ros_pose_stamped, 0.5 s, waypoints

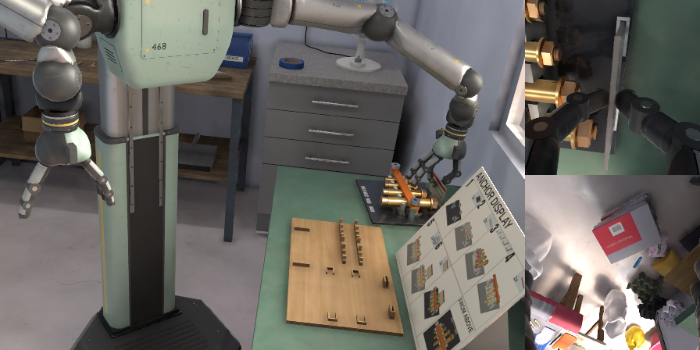R 381 -358 248, 0 0 -100, 0 100 0, 126, tips 0 -75 145, 23 74 147, 0 74 147, -23 74 147. L 426 691 75, -5 -7 -100, 54 84 -8, 2, tips 0 11 144, 23 -81 144, 0 -8 147, -23 -77 145. Camera 1330 -633 788, -72 54 -44, 57 82 8
right_pose: {position: {x: 0.3812, y: -0.3582, z: 0.2485}, orientation: {x: 0.000, y: -1.000, z: 0.000, w: 0.001}}
right_gripper: {position: 0.1261}
right_thumb: {thumb_x: 0.0000, thumb_y: -0.0753, thumb_z: 0.1451}
right_index: {index_x: 0.0230, index_y: 0.0736, index_z: 0.1467}
right_middle: {middle_x: 0.0000, middle_y: 0.0736, middle_z: 0.1467}
right_ring: {ring_x: -0.0230, ring_y: 0.0736, ring_z: 0.1467}
left_pose: {position: {x: 0.4265, y: 0.6909, z: 0.0748}, orientation: {x: -0.283, y: -0.958, z: 0.040, w: 0.014}}
left_gripper: {position: 0.0020}
left_thumb: {thumb_x: 0.0000, thumb_y: 0.0113, thumb_z: 0.1442}
left_index: {index_x: 0.0230, index_y: -0.0809, index_z: 0.1443}
left_middle: {middle_x: 0.0000, middle_y: -0.0084, middle_z: 0.1466}
left_ring: {ring_x: -0.0230, ring_y: -0.0775, ring_z: 0.1446}

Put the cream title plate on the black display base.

left_pose: {position: {x: 0.4267, y: 0.6906, z: 0.0944}, orientation: {x: -0.283, y: -0.958, z: 0.040, w: 0.014}}
left_gripper: {position: 0.0341}
left_thumb: {thumb_x: 0.0000, thumb_y: 0.0283, thumb_z: 0.1444}
left_index: {index_x: 0.0230, index_y: -0.0969, index_z: 0.1340}
left_middle: {middle_x: 0.0000, middle_y: -0.0254, middle_z: 0.1464}
left_ring: {ring_x: -0.0230, ring_y: -0.0960, ring_z: 0.1345}
